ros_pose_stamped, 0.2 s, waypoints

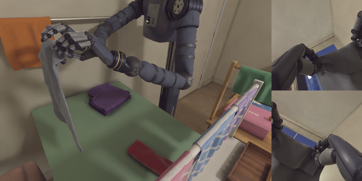R 658 226 1319, 86 48 -17, 17 5 98, 0, tips 21 45 122, 23 61 127, 3 54 125, -13 50 122, -28 52 109. L 616 375 1320, 98 5 -17, -17 -5 -98, 0, tips 14 -47 120, 20 -62 126, 3 -61 126, -12 -53 121, -28 -55 109. Base. Camera 592 808 1441, -36 -77 -53, -91 41 3
right_pose: {position: {x: 0.6576, y: 0.2263, z: 1.3191}, orientation: {x: 0.401, y: 0.652, z: 0.562, w: 0.313}}
right_gripper: {position: 0.0000}
right_thumb: {thumb_x: 0.0213, thumb_y: 0.0452, thumb_z: 0.1216}
right_index: {index_x: 0.0229, index_y: 0.0608, index_z: 0.1269}
right_middle: {middle_x: 0.0034, middle_y: 0.0544, middle_z: 0.1247}
right_ring: {ring_x: -0.0129, ring_y: 0.0496, ring_z: 0.1216}
right_little: {little_x: -0.0278, little_y: 0.0523, little_z: 0.1093}
left_pose: {position: {x: 0.6158, y: 0.3749, z: 1.3201}, orientation: {x: -0.564, y: 0.517, z: -0.453, w: 0.458}}
left_gripper: {position: 0.0000}
left_thumb: {thumb_x: 0.0140, thumb_y: -0.0468, thumb_z: 0.1204}
left_index: {index_x: 0.0203, index_y: -0.0618, index_z: 0.1260}
left_middle: {middle_x: 0.0029, middle_y: -0.0608, middle_z: 0.1262}
left_ring: {ring_x: -0.0124, ring_y: -0.0534, ring_z: 0.1213}
left_little: {little_x: -0.0281, little_y: -0.0549, little_z: 0.1091}
base: {forward: 0.0000, left: 0.0000, turn_left: 0.000}

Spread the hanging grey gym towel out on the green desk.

right_pose: {position: {x: 0.6625, y: 0.2126, z: 1.3191}, orientation: {x: 0.403, y: 0.653, z: 0.559, w: 0.315}}
right_thumb: {thumb_x: 0.0187, thumb_y: 0.0643, thumb_z: 0.1124}
right_index: {index_x: 0.0197, index_y: 0.0410, index_z: 0.1193}
right_middle: {middle_x: 0.0041, middle_y: 0.0483, middle_z: 0.1220}
right_ring: {ring_x: -0.0129, ring_y: 0.0495, ring_z: 0.1216}
right_little: {little_x: -0.0277, little_y: 0.0532, little_z: 0.1093}
left_pose: {position: {x: 0.6241, y: 0.3624, z: 1.3207}, orientation: {x: -0.563, y: 0.520, z: -0.455, w: 0.453}}
left_thumb: {thumb_x: 0.0178, thumb_y: -0.0628, thumb_z: 0.1125}
left_index: {index_x: 0.0198, index_y: -0.0438, index_z: 0.1190}
left_middle: {middle_x: 0.0040, middle_y: -0.0502, middle_z: 0.1212}
left_ring: {ring_x: -0.0124, ring_y: -0.0532, ring_z: 0.1213}
left_little: {little_x: -0.0280, little_y: -0.0549, little_z: 0.1091}
base: {forward: 0.0000, left: 0.0000, turn_left: 0.031}
